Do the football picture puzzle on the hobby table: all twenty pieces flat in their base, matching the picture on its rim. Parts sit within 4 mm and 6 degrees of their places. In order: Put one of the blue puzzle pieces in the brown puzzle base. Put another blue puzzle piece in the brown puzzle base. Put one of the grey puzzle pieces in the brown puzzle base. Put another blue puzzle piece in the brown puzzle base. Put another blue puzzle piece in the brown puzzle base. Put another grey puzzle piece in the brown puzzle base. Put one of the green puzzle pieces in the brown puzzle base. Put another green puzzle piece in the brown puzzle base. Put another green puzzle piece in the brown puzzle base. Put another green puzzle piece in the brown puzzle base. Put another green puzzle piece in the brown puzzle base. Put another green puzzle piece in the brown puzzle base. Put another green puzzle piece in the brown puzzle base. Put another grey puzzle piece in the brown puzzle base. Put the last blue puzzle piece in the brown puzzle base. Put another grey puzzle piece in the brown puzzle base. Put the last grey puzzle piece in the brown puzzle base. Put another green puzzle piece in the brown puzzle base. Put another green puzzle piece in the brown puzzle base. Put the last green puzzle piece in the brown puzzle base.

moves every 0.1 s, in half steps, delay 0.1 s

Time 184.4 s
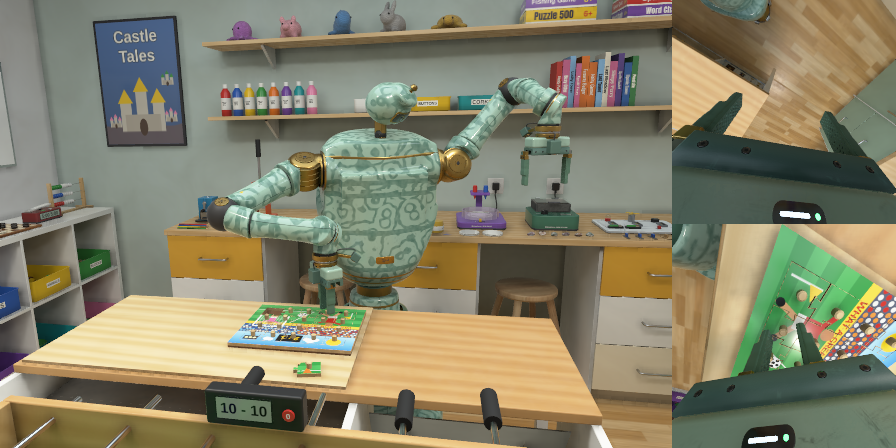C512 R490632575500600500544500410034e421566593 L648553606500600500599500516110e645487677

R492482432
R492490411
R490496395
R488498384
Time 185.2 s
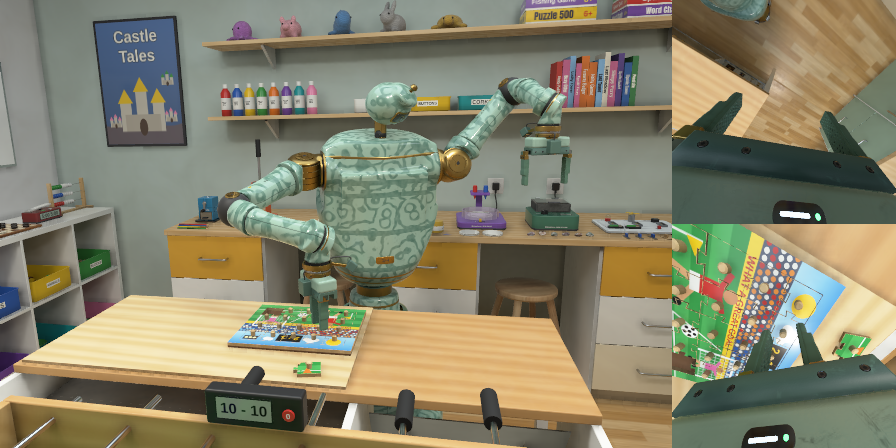C512 R485628534500600501544501410034e432562581 L648553606500600500599500516110e645487677

R490502395
R492504415497498500500
R494510443
R495514465
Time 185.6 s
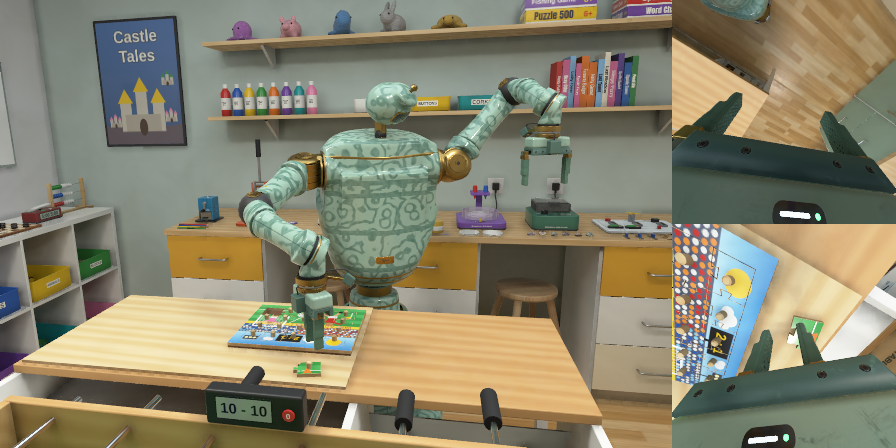C512 R483628512500600501545501411034e448561573 L648553606500600500599500516110e645487677

R496512481
R499508491
hold
hold
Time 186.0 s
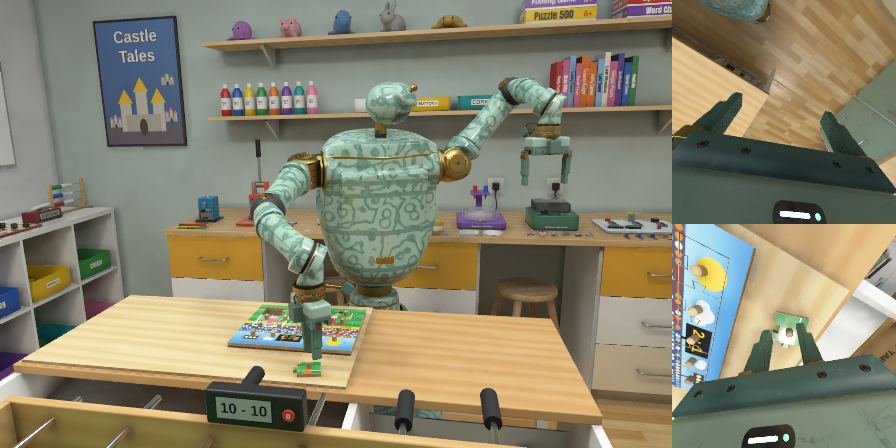C512 R482631506500600501545500411034e454562571 L648553606500600500599500516110e645487677

hold
R495504493
R489508488
R489510488
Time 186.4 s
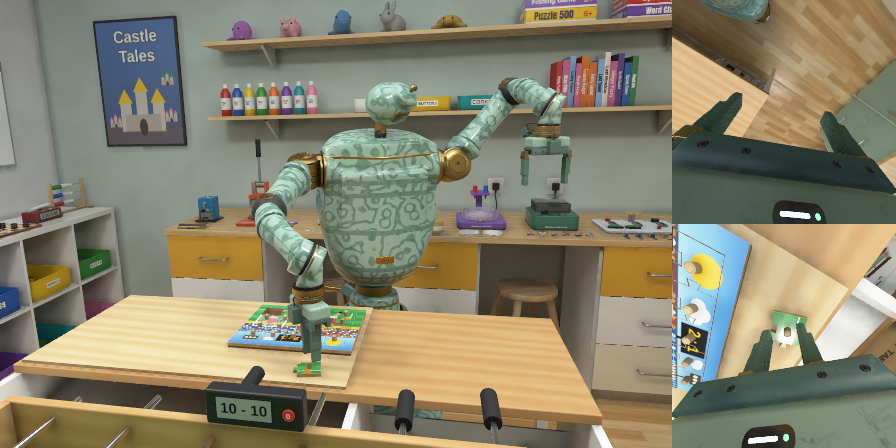C512 R481631505500600500545500411034e455562571 L648553606500600500599500516110e645487677

R493510493
R496514498
R497518500
R500516500
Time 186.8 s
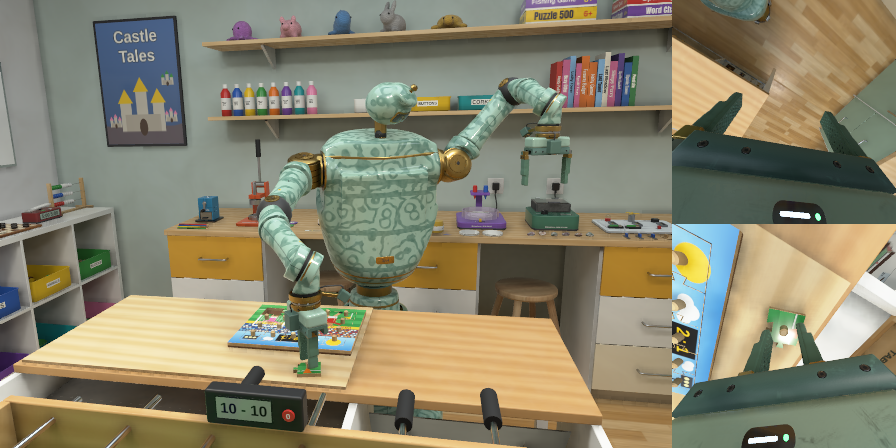C512 R480634504500600500545500411034e458563571 L648553606500600500599500516110e645487677

R500510500
hold
hold
hold
R500500500500502500466
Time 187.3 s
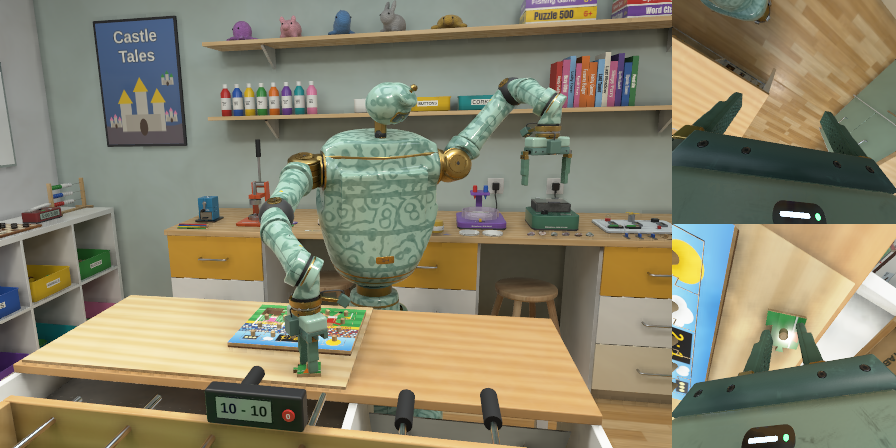C512 R480636504500600500545500411034e460564571 L648553606500600500599500516110e645487677

hold
R501498502500500500500
hold
R498498501
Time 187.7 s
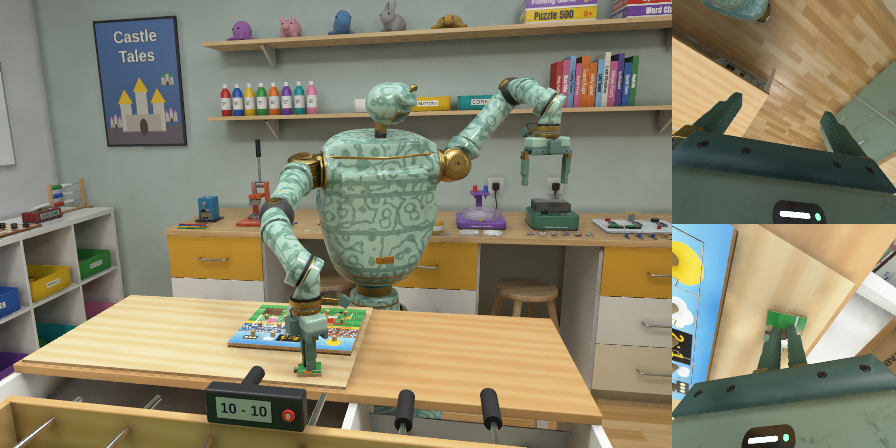C512 R480637504500600500544500410011e460565571 L648553606500600500599500516110e645487677

hold
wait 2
R500486500
R498470501500502500500
R495458511500512500500
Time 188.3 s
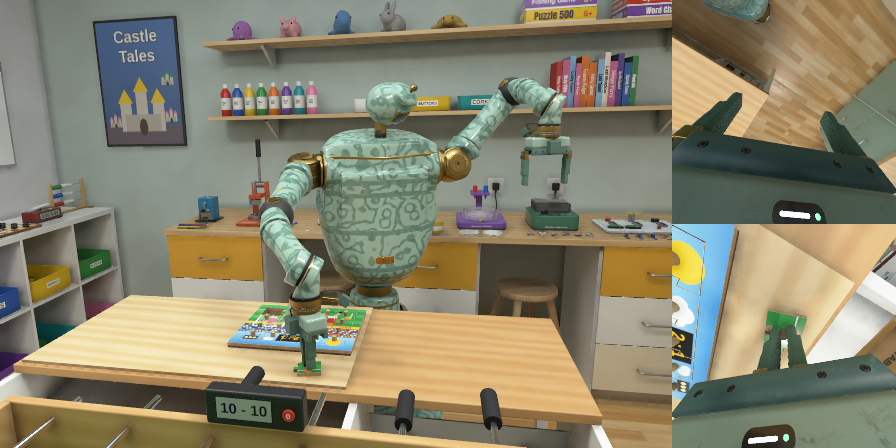C512 R480635503500600500544500410011e459564571 L648553606500600500599500516110e645487677

R492454523500524500500
R488466535502540499500
R483480546502554499500
R479492554502564499500e433512530
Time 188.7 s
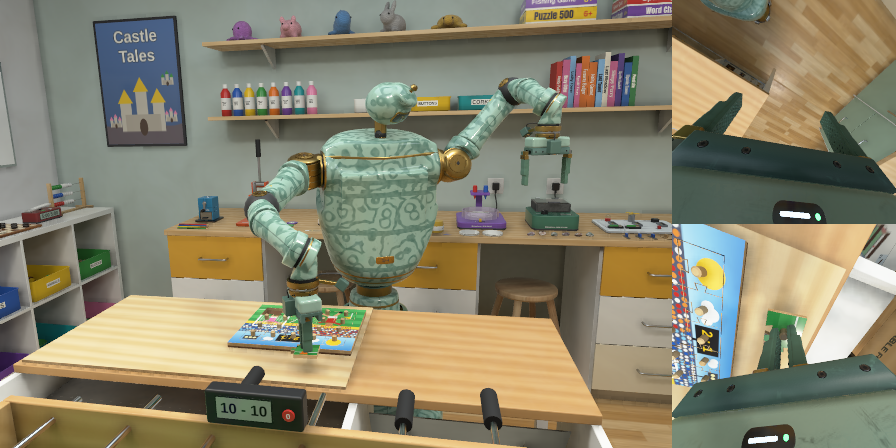C512 R478627508500600500527500404011e449560573 L648553606500600500599500516110e645487677

R480496558502568499500e436518535
R478500559503570500500
R478498559503572500500
R479498561500574500500
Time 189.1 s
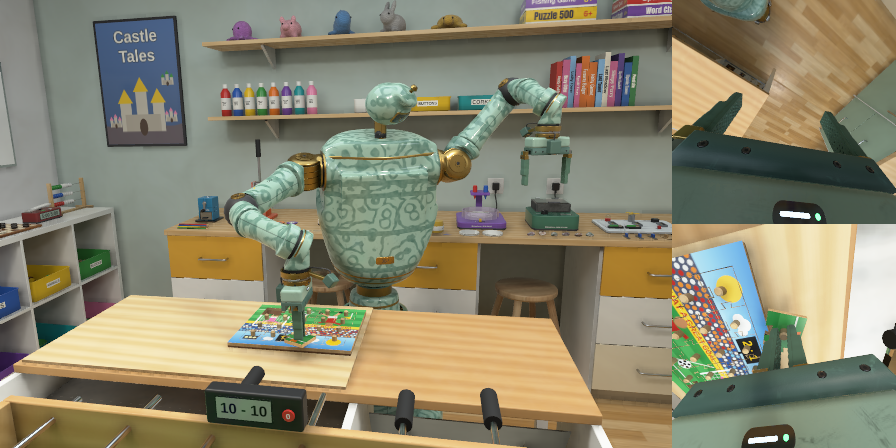C512 R474626520500600500476500403011e434563580 L648553606500600500599500516110e645487677

R479500561500572500500
R478500559502572499500
R480500558503572500500
R480500558503572500500
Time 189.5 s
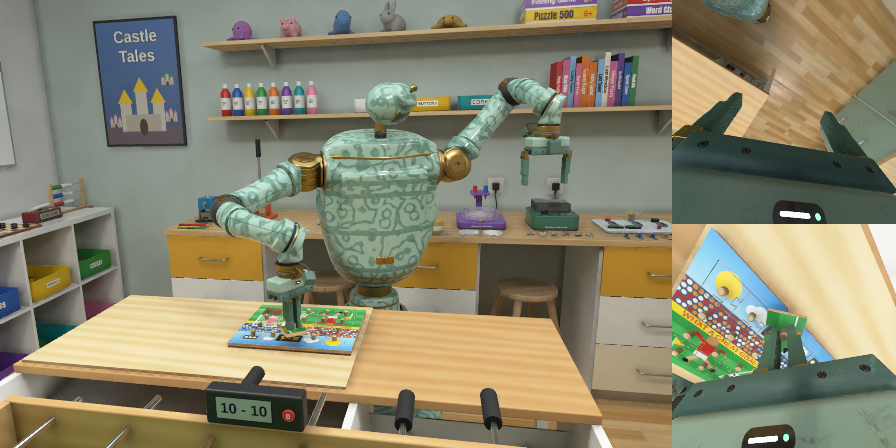C512 R469626534500600499428500430011e423565589 L648553606500600500599500516110e645487677

R478500559502572499500
R478500559502572499500
R478500559502572499500
R478500559503572500500
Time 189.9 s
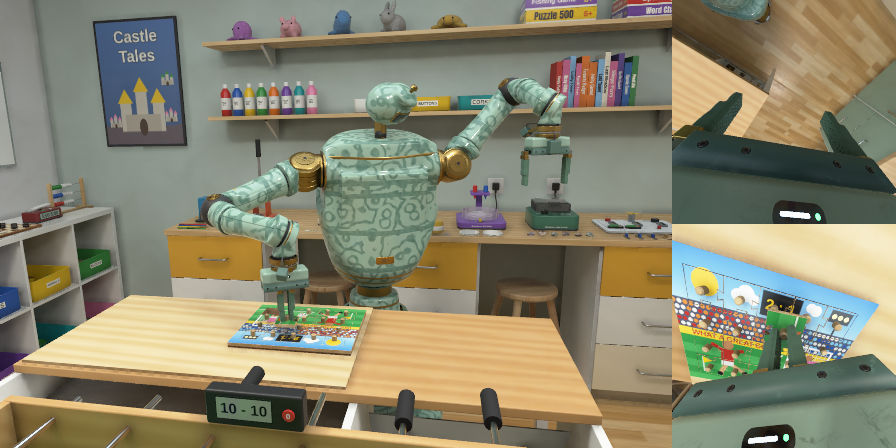C512 R465626547500600500402500479011e415565599 L648553606500600500599500516110e645487677

R480500558503572500500
R480500558500572500500
R479500561500572500500
R479498561502572499500
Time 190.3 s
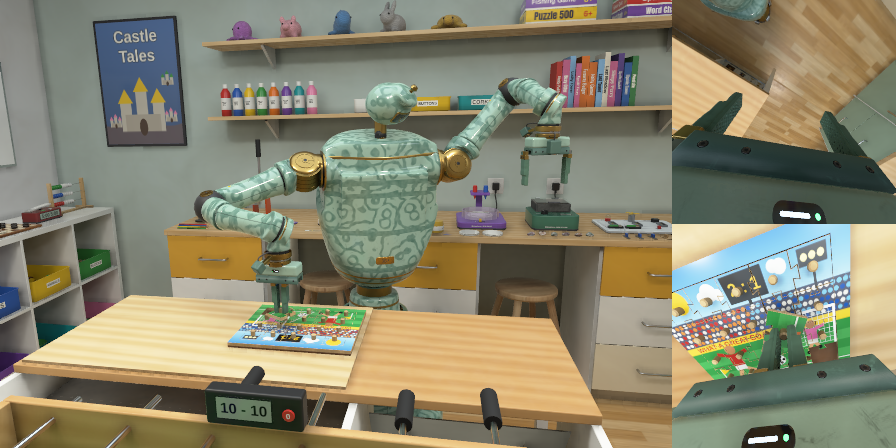C512 R459626562500600499408500540011e406562612 L648553606500600500599500516110e645487677

R478500559503572500500
R480500558503572500500
R480500558502570499500
R482500551502562499500
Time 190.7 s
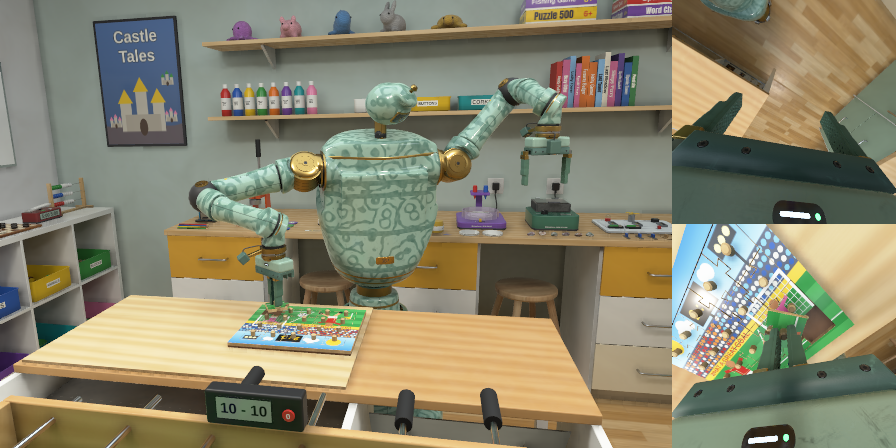C512 R455626573500600500438500578011e402557619 L648553606500600500599500516110e645487677

R485504542500552500500
R489508530500536500500
R494512519502522499500
R497510509502512499500
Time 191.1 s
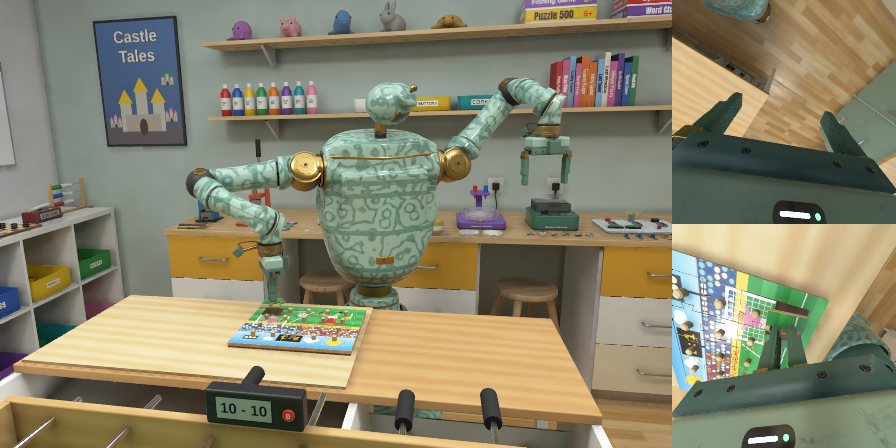C512 R452627582500600500472500596011e399549626 L648553606500600500599500516110e645487677

R498506504
hold
hold
R500500500
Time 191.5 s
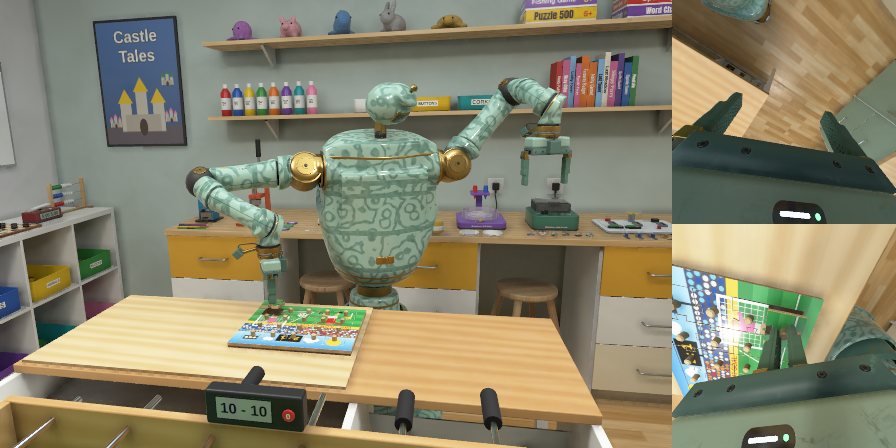C512 R452629584501600500477500597011e399549626 L648553606500600500599500516110e645487677

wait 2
R500500500498502501500
hold
R498498501500500500500
hold
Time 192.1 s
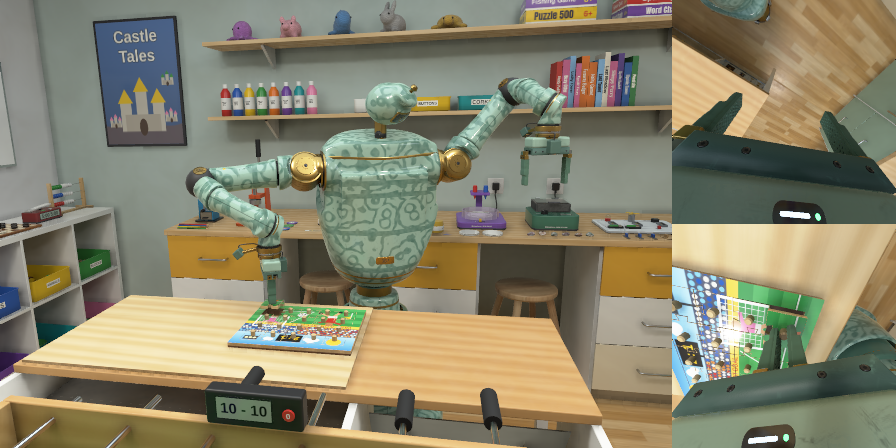C512 R452629584500600500478500598011e399549626 L648553606500600500599500516110e645487677

hold
hold
R501512502
R503524500
R502522499
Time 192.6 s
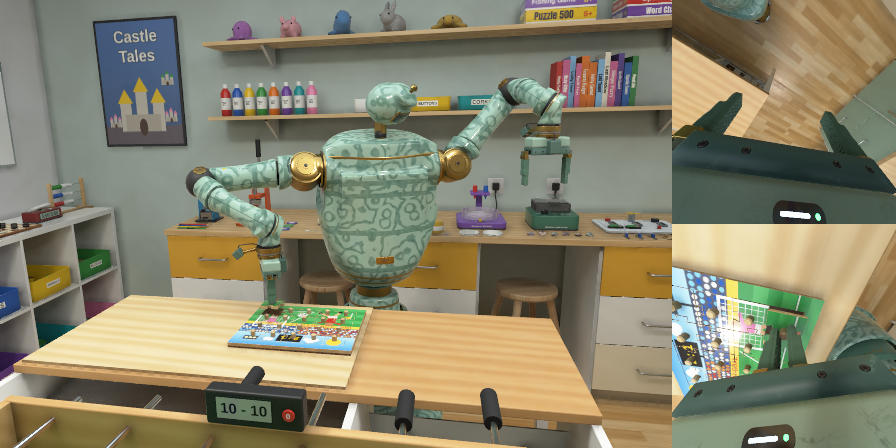C512 R452631584500600500478500598011e399550626 L648553606500600500599500516110e645487677

R502512499
R501506502
R501502504
R498500501
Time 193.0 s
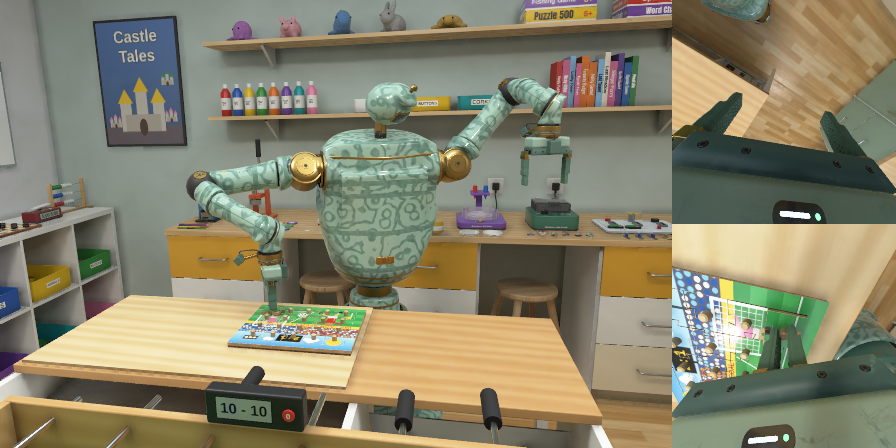C512 R452633584500600500478500598011e399552625 L648553606500600500599500516110e645487677

hold
R498498501
R500500503
R501506502
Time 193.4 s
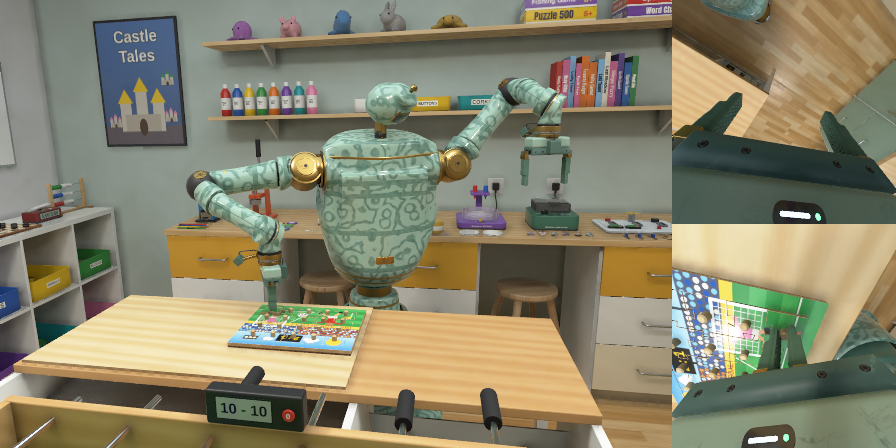C512 R452633584500600500478500598011e399551625 L648553606500600500599500516110e645487677

R502512499
hold
hold
hold
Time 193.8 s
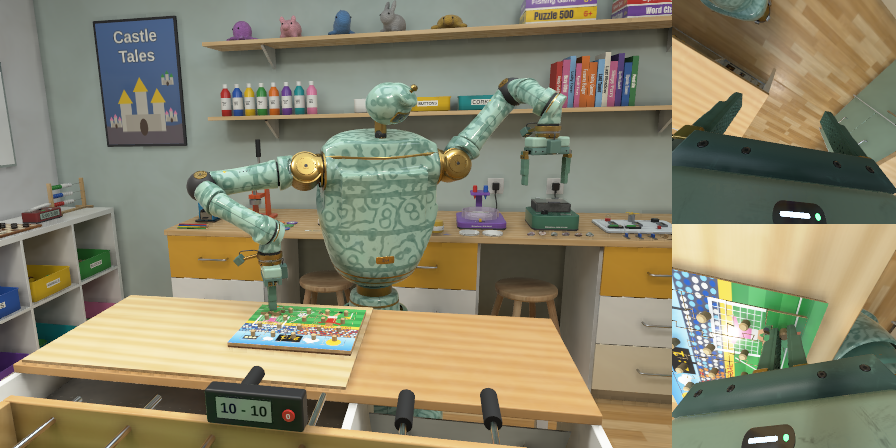C512 R452634584500600500478500598011e399552625 L648553606500600500599500516110e645487677

R500506497
R502502496
R502500499
R501498504
R500498503
